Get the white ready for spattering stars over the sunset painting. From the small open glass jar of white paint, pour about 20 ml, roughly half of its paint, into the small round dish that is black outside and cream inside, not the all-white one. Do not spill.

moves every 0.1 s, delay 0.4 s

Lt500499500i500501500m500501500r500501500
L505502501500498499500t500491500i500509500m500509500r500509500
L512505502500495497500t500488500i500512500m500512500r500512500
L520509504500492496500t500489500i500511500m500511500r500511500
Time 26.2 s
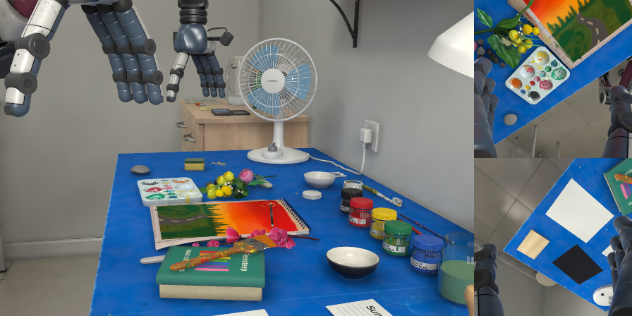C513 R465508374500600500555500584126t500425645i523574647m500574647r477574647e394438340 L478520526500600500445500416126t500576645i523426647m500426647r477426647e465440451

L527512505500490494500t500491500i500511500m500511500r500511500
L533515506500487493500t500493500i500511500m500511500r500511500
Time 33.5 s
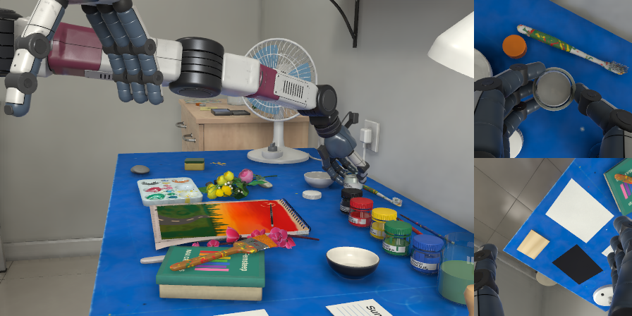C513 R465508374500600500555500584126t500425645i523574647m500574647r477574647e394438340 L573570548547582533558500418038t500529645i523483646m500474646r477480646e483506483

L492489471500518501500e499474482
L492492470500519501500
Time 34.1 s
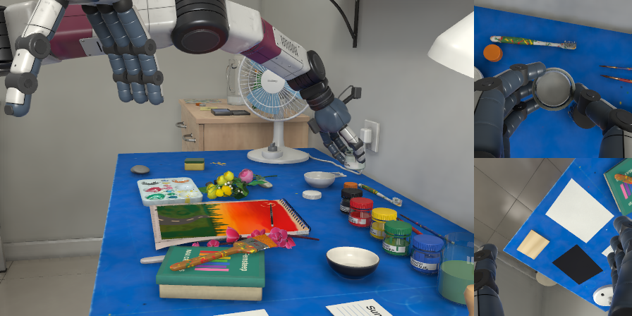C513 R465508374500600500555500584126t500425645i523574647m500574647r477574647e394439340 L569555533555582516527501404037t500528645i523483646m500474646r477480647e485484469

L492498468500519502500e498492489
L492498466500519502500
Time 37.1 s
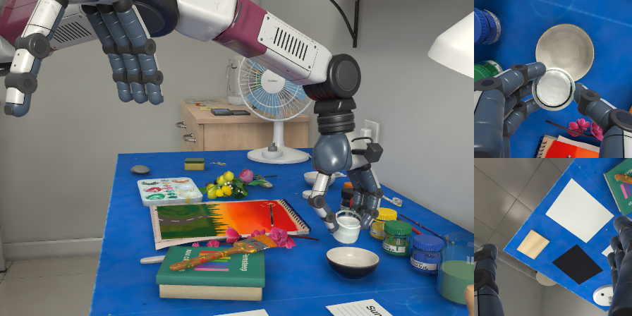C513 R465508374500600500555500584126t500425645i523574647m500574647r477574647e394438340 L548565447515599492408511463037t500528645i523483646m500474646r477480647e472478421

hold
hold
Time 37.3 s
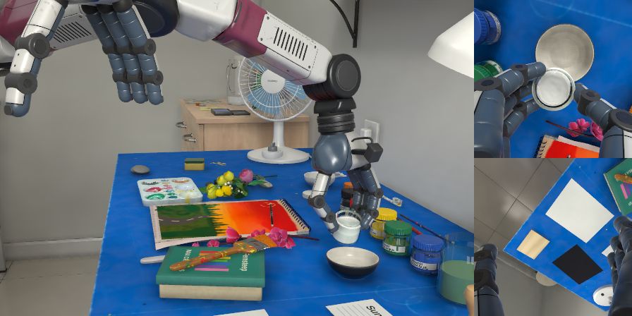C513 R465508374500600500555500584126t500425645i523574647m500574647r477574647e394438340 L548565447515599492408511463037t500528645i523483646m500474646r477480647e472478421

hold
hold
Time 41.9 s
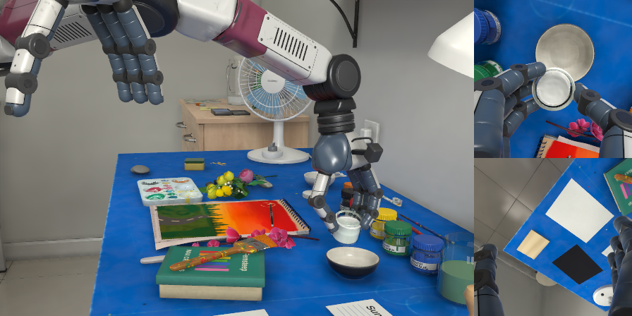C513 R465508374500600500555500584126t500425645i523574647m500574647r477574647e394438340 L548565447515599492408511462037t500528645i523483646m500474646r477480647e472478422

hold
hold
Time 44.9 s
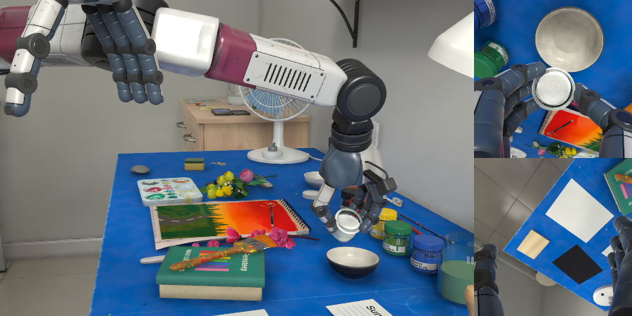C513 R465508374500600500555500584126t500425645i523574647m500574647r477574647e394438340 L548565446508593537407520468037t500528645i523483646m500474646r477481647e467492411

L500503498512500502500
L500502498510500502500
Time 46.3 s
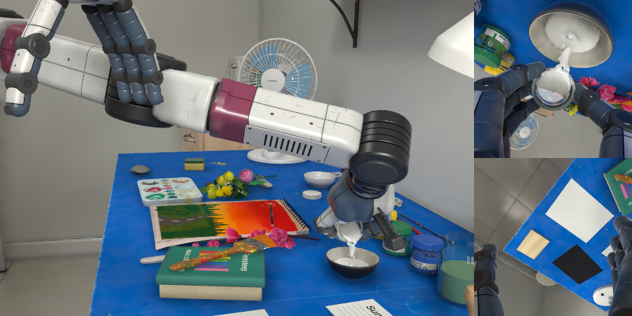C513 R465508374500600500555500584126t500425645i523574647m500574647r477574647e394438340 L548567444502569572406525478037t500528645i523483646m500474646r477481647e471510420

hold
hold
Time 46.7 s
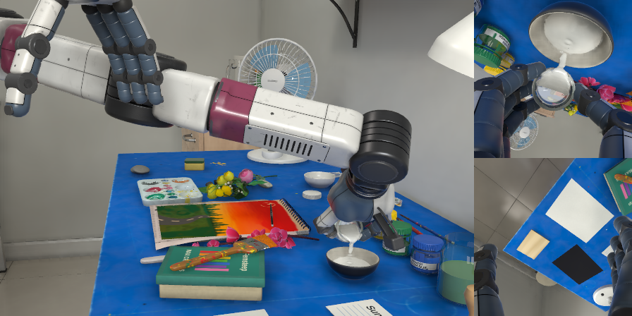C513 R465508374500600500555500584126t500425645i523574647m500574647r477574647e394438340 L548567444502569572406525478037t500528645i523483646m500474646r477481647e471510420

hold
hold
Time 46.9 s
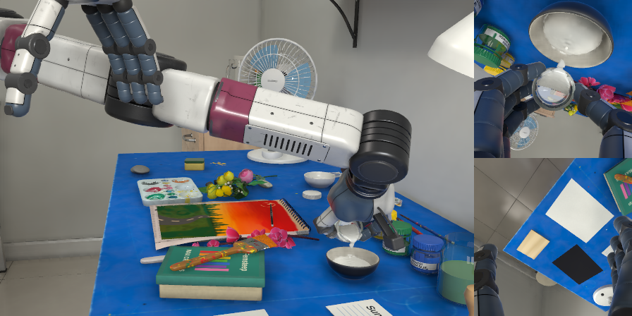C513 R465508374500600500555500584126t500425645i523574647m500574647r477574647e394438340 L548567444502570572406525478037t500528645i523483646m500474646r477481647e471510420

hold
hold
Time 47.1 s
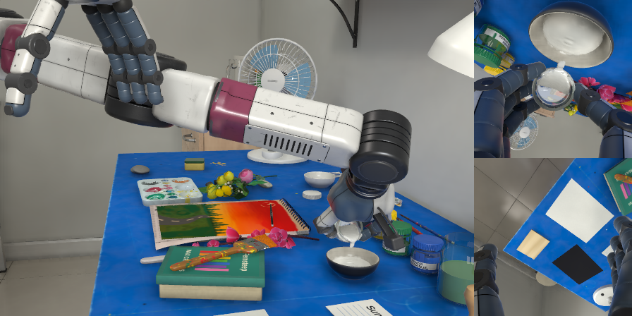C513 R465508374500600500555500584126t500425645i523574647m500574647r477574647e394438340 L548567444502570572406525478037t500528645i523483646m500474646r477481647e471510420

hold
L500499501497500499500
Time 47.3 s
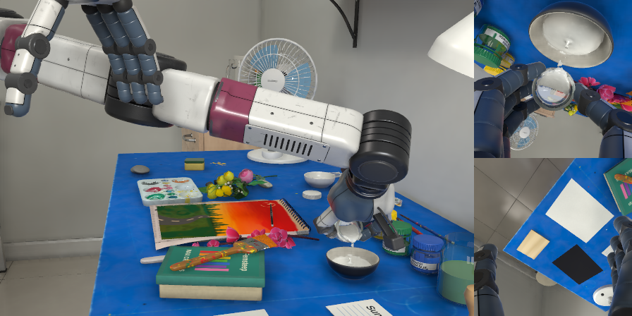C513 R465508374500600500555500584126t500425645i523574647m500574647r477574647e394438340 L548567444502570572406525478037t500528645i523483646m500474646r477481647e471510420

L500497502492500498500
L500496503487500498500
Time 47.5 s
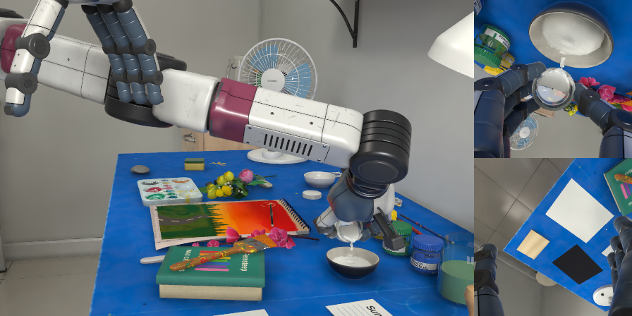C513 R465508374500600500555500584126t500425645i523574647m500574647r477574647e394438340 L548567444502570572406525478037t500528645i523483646m500474646r477481647e471510420

L499495503484500498500
L499496503484500497500
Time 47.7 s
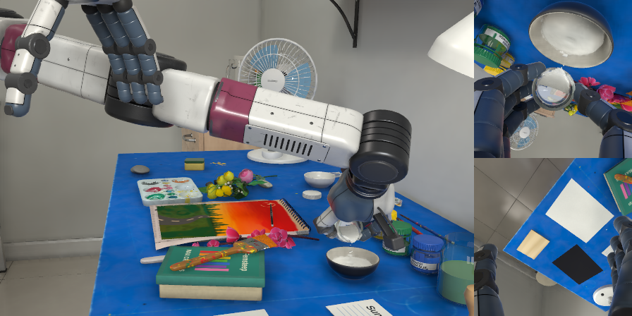C513 R465508374500600500555500584126t500425645i523574647m500574647r477574647e394438340 L548567444502570572406525478037t500528645i523483646m500474646r477481647e471510420

L499496503484500497500e494481490
L499497502484500497500e496482494
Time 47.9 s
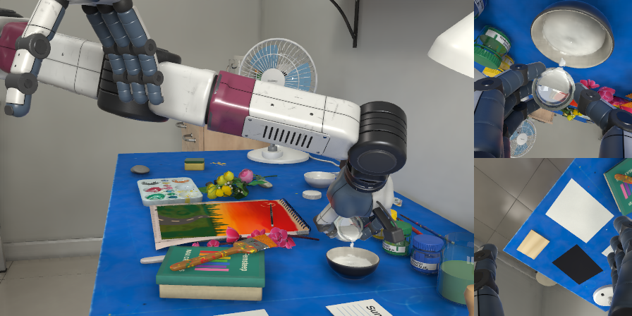C513 R465508374500600500555500584126t500425645i523574647m500574647r477574647e394439340 L548567445503575566406525476037t500528645i523483646m500474646r477481647e470508417

L500497503485500497500
L500497502485500497500
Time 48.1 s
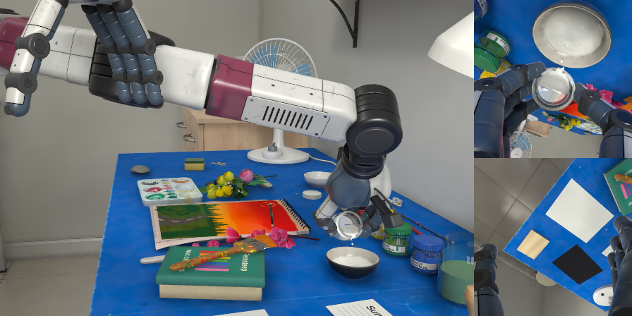C513 R465508374500600500555500584126t500425645i523574647m500574647r477574647e394438340 L548566445504582557407523473037t500528645i523483646m500474646r477481647e468503413

L499498502484500497500
L500499502484500497500
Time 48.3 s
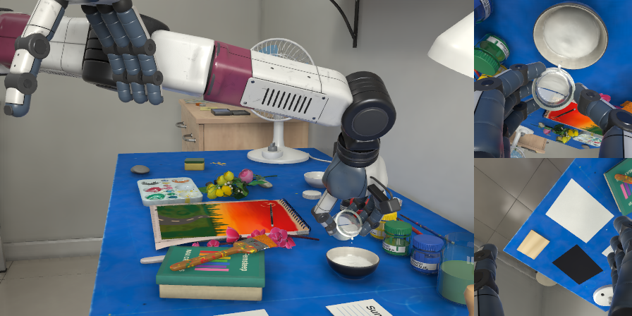C513 R465508374500600500555500584126t500425645i523574647m500574647r477574647e394439340 L548566445506588547407522470037t500528645i523483646m500473646r477481647e467499411

L500499502484500497500
L500499502484500497500
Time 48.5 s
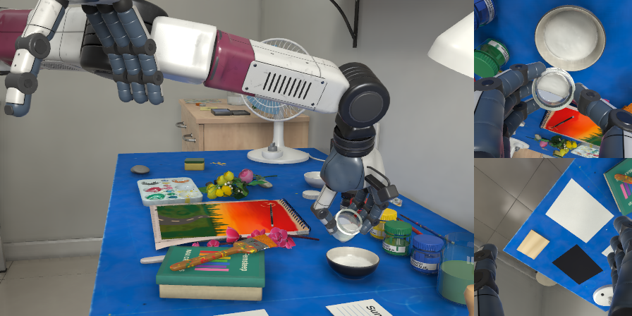C513 R465508374500600500555500584126t500425645i523574647m500574647r477574647e394438340 L548565446508593537407521468037t500528645i523483646m500473646r477481647e467495411

L499500502485500498500
L500500502486500498500
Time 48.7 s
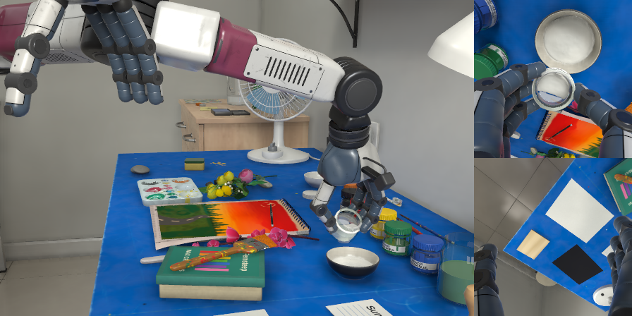C513 R465508374500600500555500584126t500425645i523574647m500574647r477574647e394439340 L548565446510596526408519466037t500528645i523483646m500474646r477481647e467490411

L500500501488500498500
L500500500491500498500
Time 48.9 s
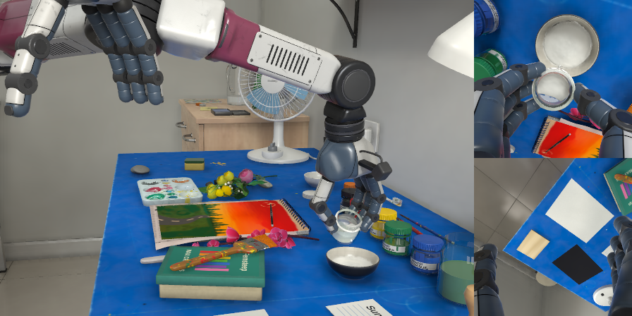C513 R465508374500600500555500584126t500425645i523574647m500574647r477574647e394439340 L548565446512598515408517464037t500528645i523483646m500473646r477481647e468486413

L500500500494500499500
L500500500
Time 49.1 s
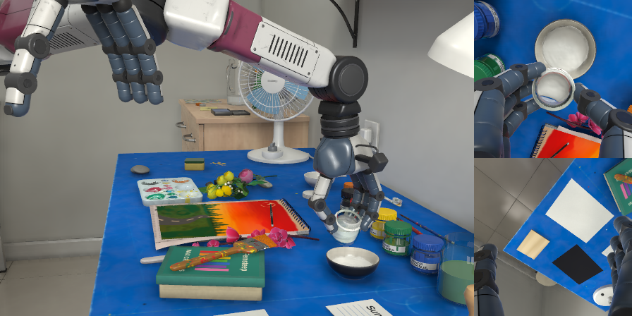C513 R465508374500600500555500584126t500425645i523574647m500574647r477574647e394439340 L548565446514599504408514462037t500528645i523483646m500473646r477481647e469482416

L500500500499500500500
hold
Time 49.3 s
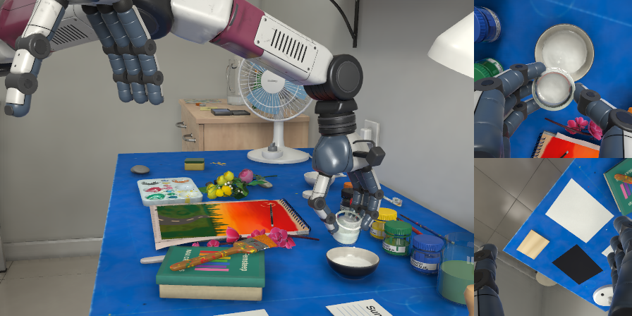C513 R465508374500600500555500584126t500425645i523574647m500574647r477574647e394439340 L548565446515599496409512461037t500528645i523483646m500473646r477481647e471479419

hold
hold
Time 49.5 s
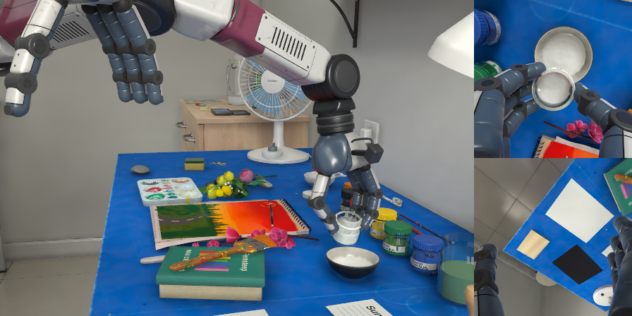C513 R465508374500600500555500584126t500425645i523574647m500574647r477574647e394439340 L548565446516598492409512461037t500528645i523483646m500473646r477481647e471478420

hold
hold
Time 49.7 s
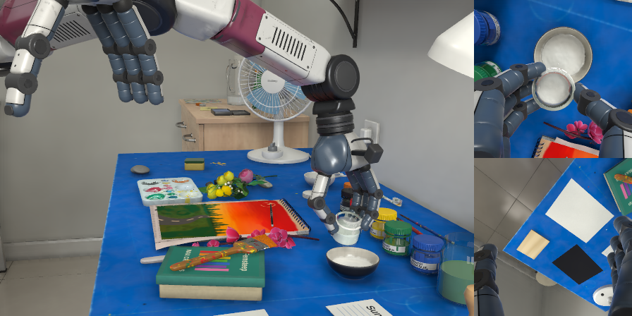C513 R465508374500600500555500584126t500425645i523574647m500574647r477574647e394439340 L548565446516598492409511461037t500528645i523483646m500473646r477481647e471477421

hold
hold
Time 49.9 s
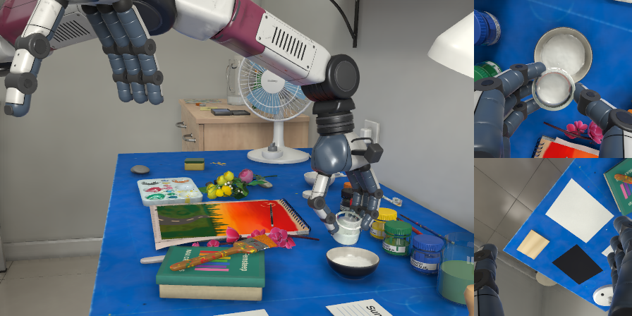C513 R465508374500600500555500584126t500425645i523574647m500574647r477574647e394439340 L548565446516598492409511461037t500528645i523483646m500473646r477481647e471477421

hold
hold
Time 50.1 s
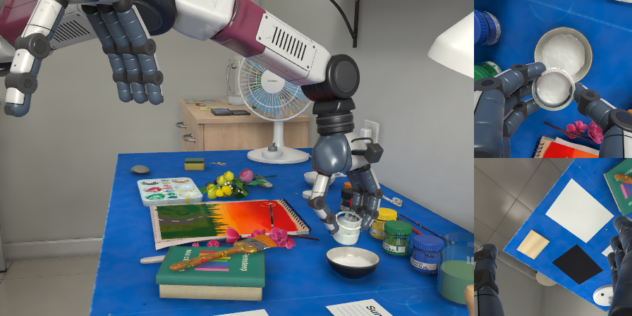C513 R465508374500600500555500584126t500425645i523574647m500574647r477574647e394439340 L548565446516598492409511461037t500528645i523483646m500473646r477481647e471477421

hold
hold
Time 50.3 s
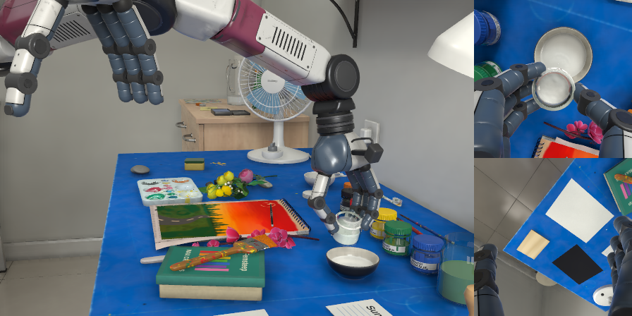C513 R465508374500600500555500584126t500425645i523574647m500574647r477574647e394439340 L548565446516598492409511461037t500528645i523483646m500473646r477481647e471477421

hold
hold
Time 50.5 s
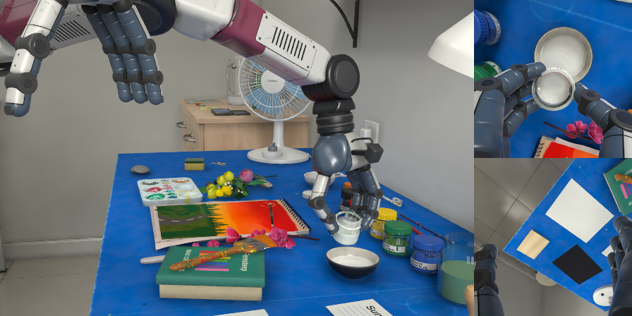C513 R465508374500600500555500584126t500425645i523574647m500574647r477574647e394439340 L548565446516598492409511461037t500528645i523483646m500473646r477481647e471477421

hold
hold
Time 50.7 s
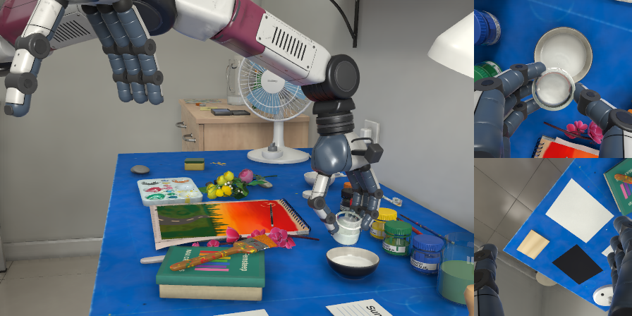C513 R465508374500600500555500584126t500425645i523574647m500574647r477574647e394439340 L548565446516598492409511461037t500528645i523483646m500473646r477481647e471477421

hold
hold
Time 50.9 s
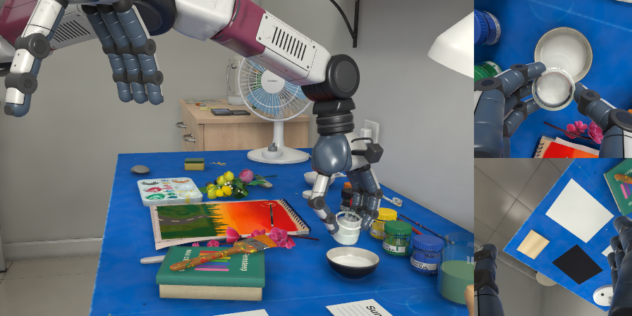C513 R465508374500600500555500584126t500425645i523574647m500574647r477574647e394439340 L548565446516598492409511461037t500528645i523483646m500473646r477481647e471477421

hold
hold
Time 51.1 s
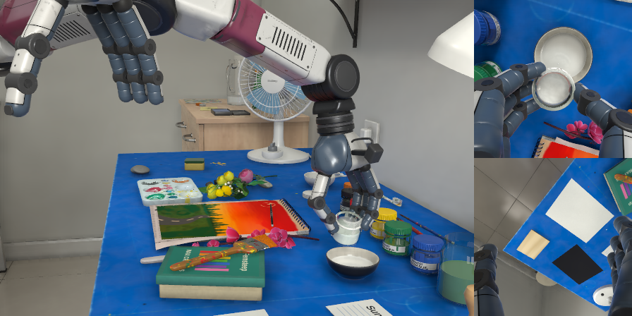C513 R465508374500600500555500584126t500425645i523574647m500574647r477574647e394439340 L548565446516598492409511461037t500528645i523483646m500473646r477481647e471477421

hold
hold
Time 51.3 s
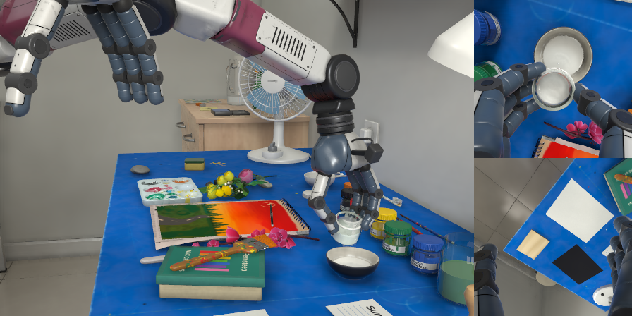C513 R465508374500600500555500584126t500425645i523574647m500574647r477574647e394439340 L548565446516598492409511461037t500528645i523483646m500473646r477481647e471477421

hold
hold
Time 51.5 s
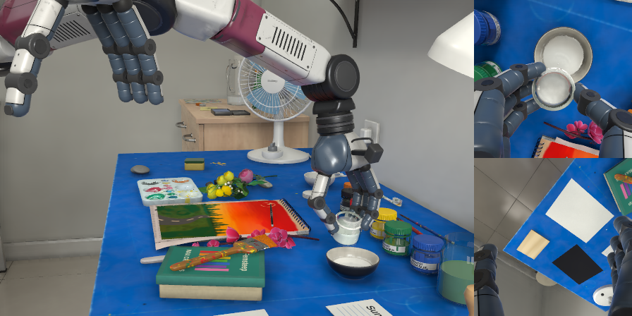C513 R465508374500600500555500584126t500425645i523574647m500574647r477574647e394439340 L548565446516598492409511461037t500528645i523483646m500473646r477481647e471477421

hold
hold
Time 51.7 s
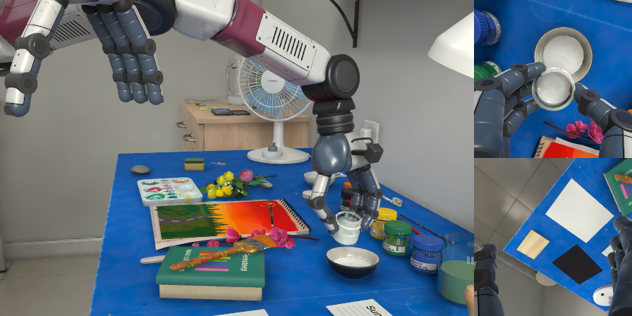C513 R465508374500600500555500584126t500425645i523574647m500574647r477574647e394439340 L548565446516598492409511461037t500528645i523483646m500473646r477481647e471477421

hold
hold
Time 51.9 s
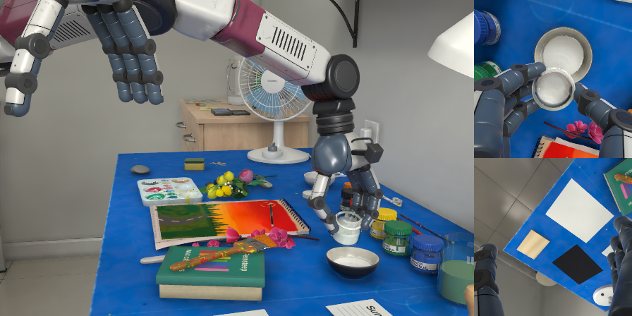C513 R465508374500600500555500584126t500425645i523574647m500574647r477574647e394439340 L548565446516598492409511461037t500528645i523483646m500473646r477481647e471477421

hold
hold
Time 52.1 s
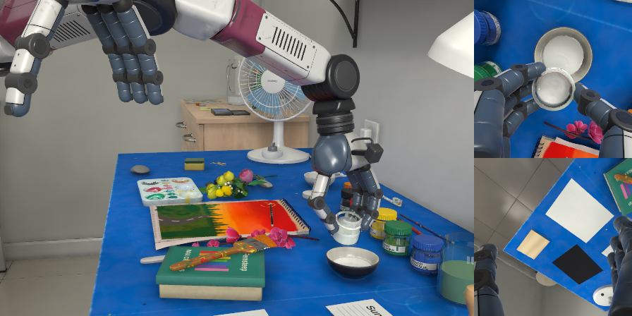C513 R465508374500600500555500584126t500425645i523574647m500574647r477574647e394439340 L548565446516598492409511461037t500528645i523483646m500473646r477481647e471477421

hold
hold
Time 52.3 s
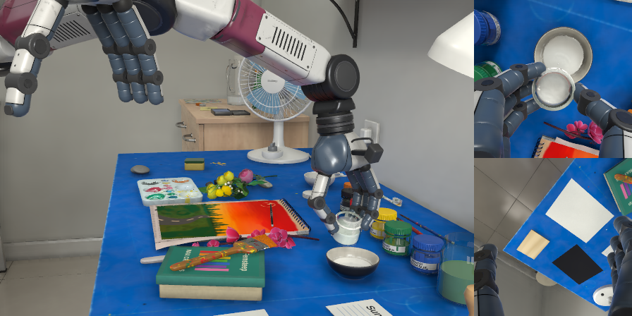C513 R465508374500600500555500584126t500425645i523574647m500574647r477574647e394439340 L548565446516598492409511461037t500528645i523483646m500473646r477481647e471477421

L500498501498500500500
L500495502495500499500
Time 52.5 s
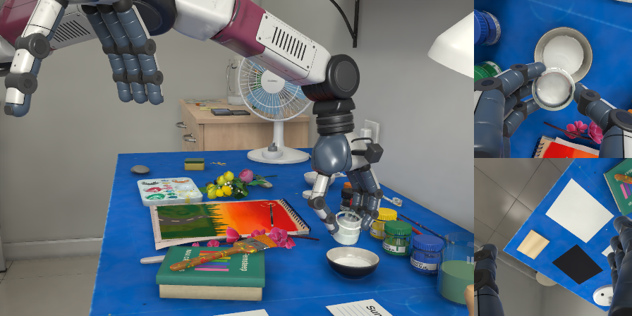C513 R465508374500600500555500584126t500425645i523574647m500574647r477574647e394439340 L548565446516598492409511461037t500528645i523483646m500473646r477481647e471477421

L500492503491500499500e503491510
L500490505489499498500
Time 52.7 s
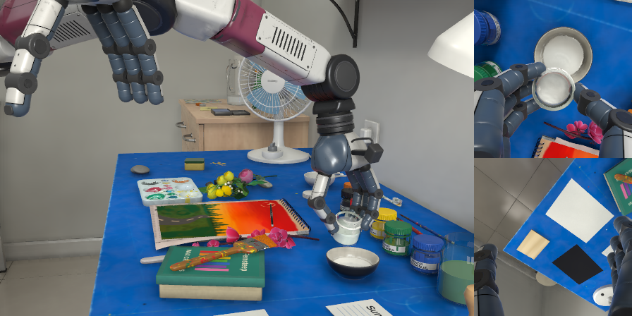C513 R465508374500600500555500584126t500425645i523574647m500574647r477574647e394439340 L548565446516598492409511461037t500528645i523483646m500473646r477481647e471477421

L502487513486497497500
L504485522484495496500
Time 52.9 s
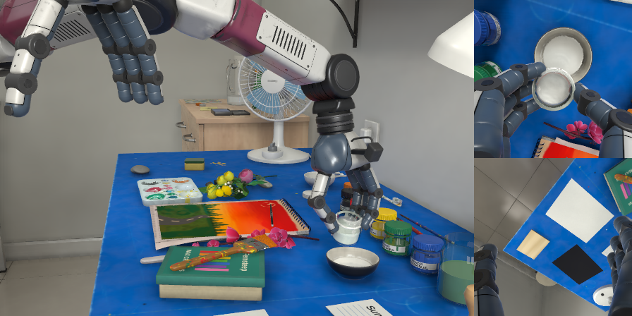C513 R465508374500600500555500584126t500425645i523574647m500574647r477574647e394439340 L548565446516598490409511460037t500528645i523483646m500473646r477481647e472477421

L507485533486490496500
L509487539489486497500
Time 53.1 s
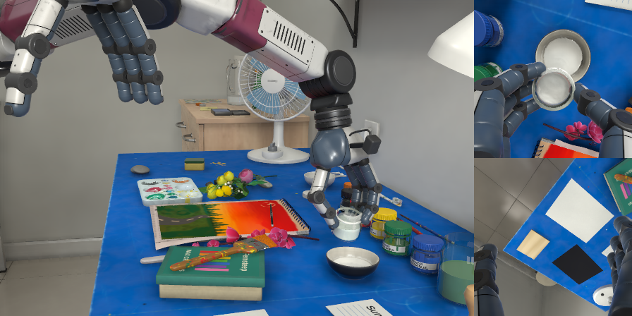C513 R465508374500600500555500584126t500425645i523574647m500574647r477574647e394439340 L548563446517597483409509460037t500528645i523483646m500473646r477481647e472475423

L509490542492484497500e509495531
L509493543494483497500e507498526
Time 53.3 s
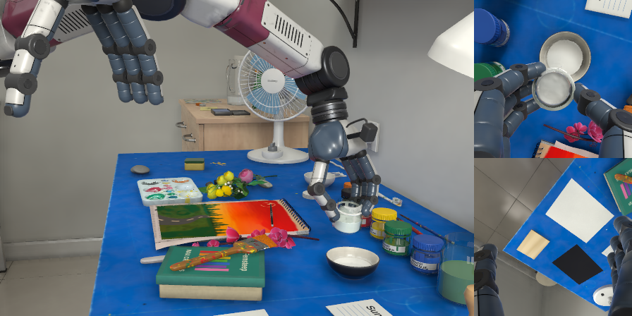C513 R465508374500600500555500584126t500425645i523574647m500574647r477574647e394439340 L549560449520594474410507456037t500528645i523483646m500473646r477481647e474472427

L509494543496482497500e505498523
L509495542497482498500e504499521
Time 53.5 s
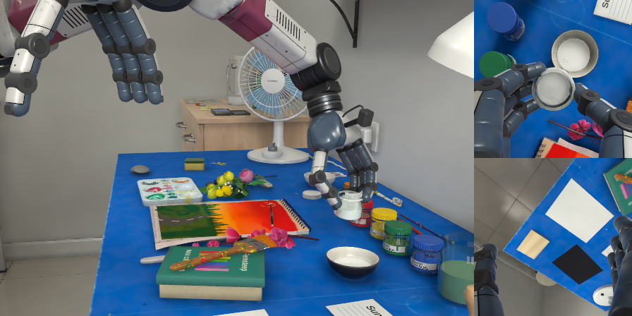C513 R465508374500600500555500584126t500425645i523574647m500574647r477574647e394438340 L550557457525591467414505449037t500528645i523483646m500473646r477481647e476468435

L509496540498481498500e504501518
L509497539498481498500e503502516
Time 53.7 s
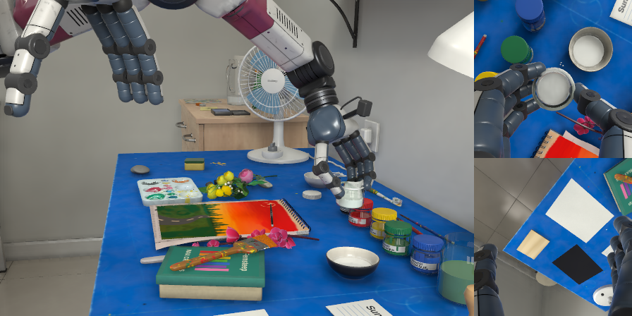C513 R465508374500600500555500584126t500425645i523574647m500574647r477574647e394439340 L552555465531589465421503439037t500528645i523483646m500473646r477481647e478467442

L509497538499481498500e503503514
L508498538499481498500e503504513
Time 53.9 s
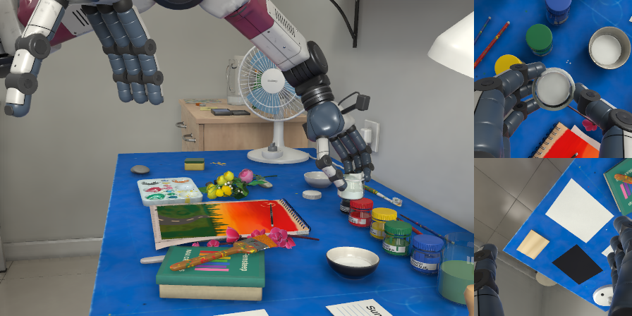C513 R465508374500600500555500584126t500425645i523574647m500574647r477574647e394439340 L555554474537587467430503429037t500528645i523483646m500473646r477481647e479467447

L509499537499481499500e503506512
L509499536500481499500
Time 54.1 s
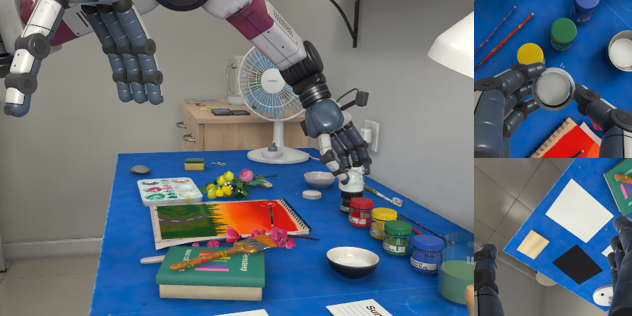C513 R465508374500600500555500584126t500425645i523574647m500574647r477574647e394439340 L557553483542586471440502420037t500528645i523483646m500473646r477481647e480467451

L508499535500481499500
L508499535500481498500
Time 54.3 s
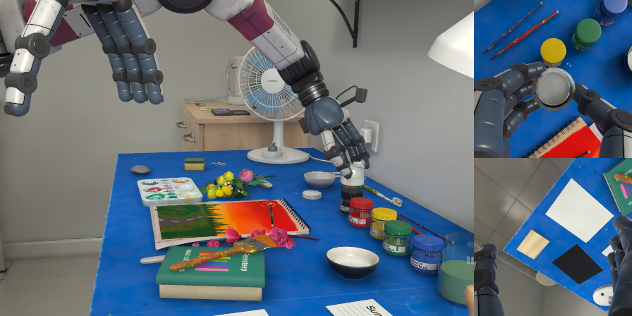C513 R465508374500600500555500584126t500425645i523574647m500574647r477574647e394438340 L558553491546585476452502412037t500528645i523483646m500473646r477481647e481467454

L508500534500482498500
L509501534500482499500e504514509
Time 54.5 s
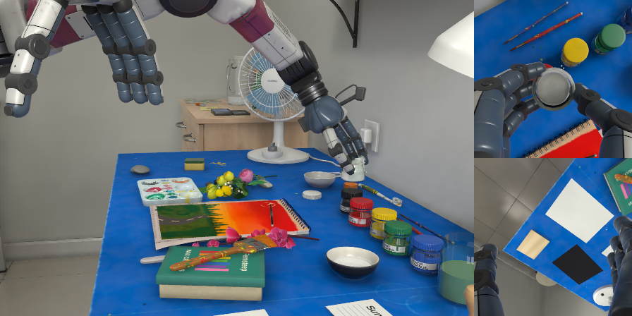C513 R465508374500600500555500584126t500425645i523574647m500574647r477574647e394439340 L560553497549585480461501408037t500528645i523483646m500473646r477481647e481469457

L508502533500481499500
L508503532500481499500
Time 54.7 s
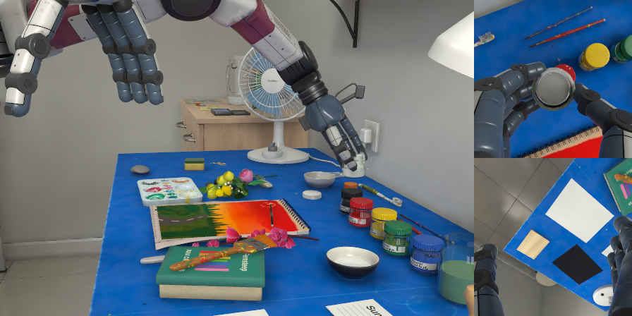C513 R465508374500600500555500584126t500425645i523574647m500574647r477574647e394438340 L562553506552585489477501403037t500528645i523483646m500473646r477481647e482470460

L508503532500481499500
L508504532500481499500
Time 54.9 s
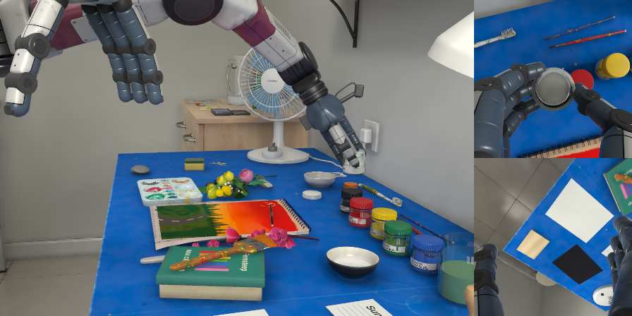C513 R465508374500600500555500584126t500425645i523574647m500574647r477574647e394438340 L564553514554584495490501401037t500528645i523483646m500473646r477481647e482472462

L508506531500481499500
L508508530500481499500
